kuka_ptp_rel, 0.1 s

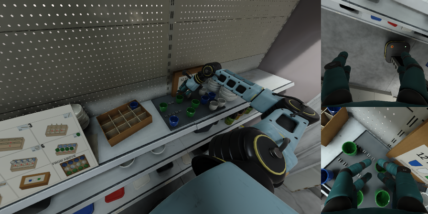R joints 116 110 -108 105 -89 62 -122, 442 -537 150, 59 8 -80, 37 -91 18, 12, tips 18 -14 131, 19 14 131, -19 15 131, -19 -14 131. L joints 128 103 -120 120 -93 100 -71, 342 440 124, 0 0 -100, 0 -100 0, 112, tips 19 66 131, 19 -66 131, -19 -66 131, -19 66 131. Torso joints 788. Base. Head -42 43. Camera 113 -56 544, 54 -49 -69, -67 -74 0

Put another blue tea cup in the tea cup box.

R: PTP_REL {A1 0.50, A2 1.37, A3 0.92, A4 -2.71, A5 1.04, A6 1.55, A7 -3.25}
